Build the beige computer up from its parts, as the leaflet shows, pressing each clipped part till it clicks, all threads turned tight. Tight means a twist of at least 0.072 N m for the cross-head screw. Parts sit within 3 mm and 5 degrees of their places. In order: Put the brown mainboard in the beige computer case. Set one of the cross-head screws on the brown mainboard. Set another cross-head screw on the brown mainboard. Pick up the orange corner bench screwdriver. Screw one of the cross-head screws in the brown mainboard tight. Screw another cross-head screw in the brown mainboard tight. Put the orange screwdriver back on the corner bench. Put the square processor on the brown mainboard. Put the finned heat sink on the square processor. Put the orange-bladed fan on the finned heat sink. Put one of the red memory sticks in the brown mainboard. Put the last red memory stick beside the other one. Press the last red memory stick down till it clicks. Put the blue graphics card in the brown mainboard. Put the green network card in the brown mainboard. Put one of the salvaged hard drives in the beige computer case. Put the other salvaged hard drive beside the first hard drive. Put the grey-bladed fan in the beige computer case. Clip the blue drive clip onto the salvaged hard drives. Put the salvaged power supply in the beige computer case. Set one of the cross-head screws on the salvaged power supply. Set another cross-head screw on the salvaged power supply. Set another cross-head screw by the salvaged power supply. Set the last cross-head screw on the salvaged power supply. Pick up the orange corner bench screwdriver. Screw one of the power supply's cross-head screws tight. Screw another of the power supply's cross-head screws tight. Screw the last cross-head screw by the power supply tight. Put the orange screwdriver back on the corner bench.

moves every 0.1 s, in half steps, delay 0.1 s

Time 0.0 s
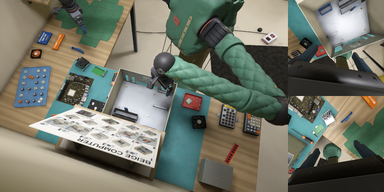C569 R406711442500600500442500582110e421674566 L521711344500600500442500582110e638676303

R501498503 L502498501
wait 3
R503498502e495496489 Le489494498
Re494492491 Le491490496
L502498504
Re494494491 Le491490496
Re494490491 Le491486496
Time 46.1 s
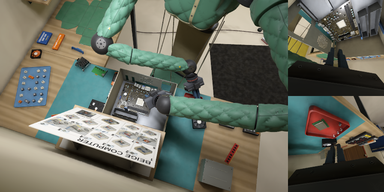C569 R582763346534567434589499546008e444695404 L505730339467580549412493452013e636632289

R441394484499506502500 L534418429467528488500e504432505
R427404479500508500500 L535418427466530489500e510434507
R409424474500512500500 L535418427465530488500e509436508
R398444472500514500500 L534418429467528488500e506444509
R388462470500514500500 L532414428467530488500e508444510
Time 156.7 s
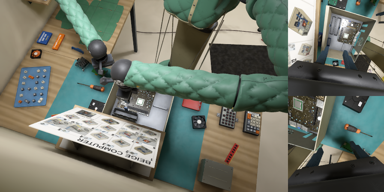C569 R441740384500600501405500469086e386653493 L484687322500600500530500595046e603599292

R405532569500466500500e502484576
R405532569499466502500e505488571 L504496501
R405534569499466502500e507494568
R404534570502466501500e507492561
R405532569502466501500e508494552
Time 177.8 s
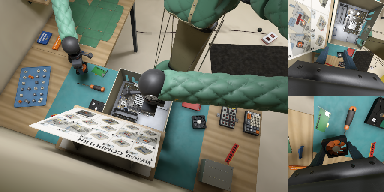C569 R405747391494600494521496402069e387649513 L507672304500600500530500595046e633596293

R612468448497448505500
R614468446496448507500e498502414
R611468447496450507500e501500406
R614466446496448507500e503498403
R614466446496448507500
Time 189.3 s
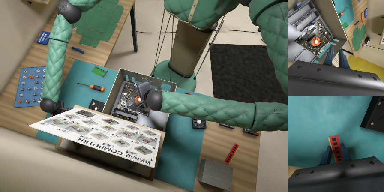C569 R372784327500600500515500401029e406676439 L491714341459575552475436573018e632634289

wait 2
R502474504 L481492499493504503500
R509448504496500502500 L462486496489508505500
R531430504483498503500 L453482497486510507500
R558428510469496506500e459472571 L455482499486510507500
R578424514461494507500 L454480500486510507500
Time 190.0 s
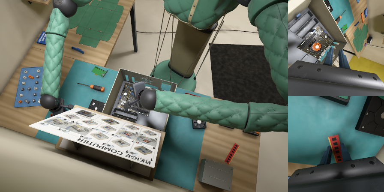C569 R376775327498600493516493402029e401672446 L483712339459577549482441578018e626632288

R588422513457492510500 L455480499487510508500
R591424511456492509500 L456482494486510510500
R591424508456492509500 L456484490484510509500e445496499
R591424508456492509500 L455484491486510507500e444490501
R593424510454492510500 L454484493487510508500
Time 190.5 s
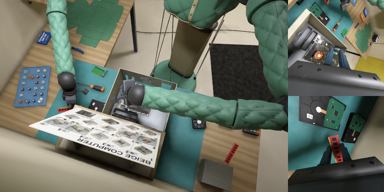C569 R399755330491589455524458412029e391665473 L471707338458580543494450587018e615629288

R592426514456492511500 L457486495487510508500
R590422513456494511500 L457482492486508507500
R593420512455494513500 L457482495484510509500
R595420513454494515500 L456482494484510509500
R595418513454494515500 L457482492487510508500
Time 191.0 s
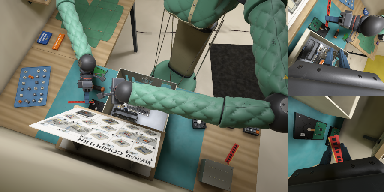C569 R422735333486563424535432436029e391671491 L458704336456582537505461592018e604626288

R592422514455496513500 L457482492487510508500e449498507
R588426513458496512500 L460484492487508508500
R579432512462496513500 L463484494488508507500
R557450509472498510500 L476488496491506506500
R535470505482500505500 L488492499
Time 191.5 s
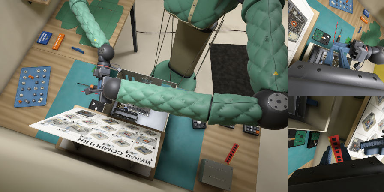C569 R443717337484531406546418465029e397687501 L447700334454583532515472595018e594624290

R518486502
R507494500
hold
hold
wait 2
L504496501
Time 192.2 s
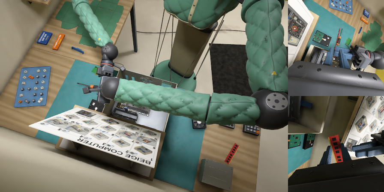C569 R446714337483526405547417469029e399692502 L446700334453583531516473595018e592624290

R504498501 L506496499
hold
L504496501
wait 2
L494514508498502499500
L484528513
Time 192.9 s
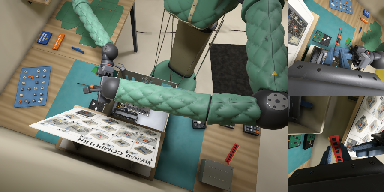C569 R446714337483526405547417469029e399692502 L446700334453583531516473595018e593624290

L480534515
L485528512e467522506
L490522510
L493516507
L499510504
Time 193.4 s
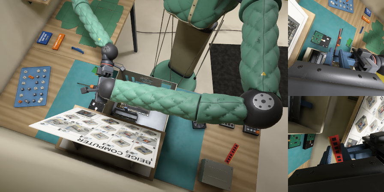C569 R446715337483526405547417469029e399692502 L441707337454583531517474595018e586627291

hold
hold
L503496502500500500482
hold
hold
hold
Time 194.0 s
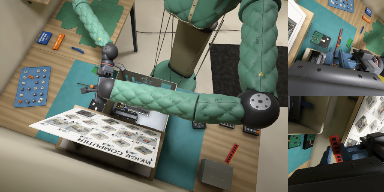C569 R446714337483526405547417469029e399692502 L441709337454583531517474595010e585628291

hold
hold
R504498501499500502518
hold
L503498499500500500500
R503496499 L503496499
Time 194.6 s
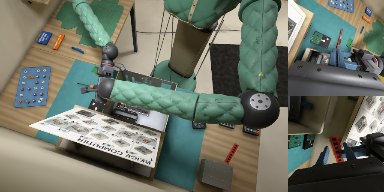C569 R446715337483526405547417469047e399692503 L441709337454583531517474595002e585628291

R505492513
R511484541
R513480559
R516480562
R514484548 L521516502496502495500
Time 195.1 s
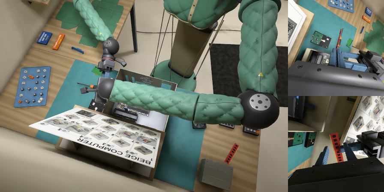C569 R447712346483526405547417469047e399690509 L441709337454583531517474595002e585628291

R509490530 L552550499489506488500
R505494511 L575576496483508482500e500502500
R506498502 L583584496481508478500e497498501
R504498501e496492492 L583582498481510478500e489502502
Re496490492 L584582501482510476500e488506504
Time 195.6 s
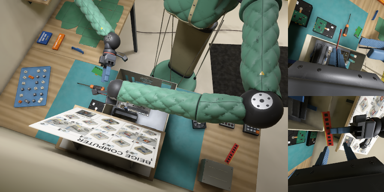C569 R449711351483526405547417469047e398688514 L456725337467592523519483597002e587627291

L583580498481510478500e486506503
L583580498481510478500e486512503
L585580500481510478500e477514506
L583582498481508478500
L579580498483508479500
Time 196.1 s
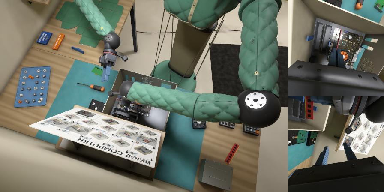C569 R449711352483526405547417469047e398687514 L477747336488599509526494596002e585627291

Re502500494 L567574497486508481500e485548504
L550572500490506486500e493570503
L524560500494502494500e492566504
L510544500
L502524501
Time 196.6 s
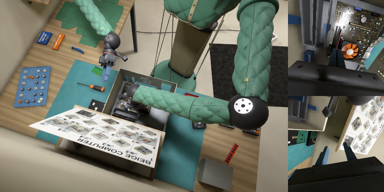C569 R449711351483526405547417469047e398687514 L489766336500600500530500595002e584638292

L502510501
hold
hold
hold
L504514498
L504528498
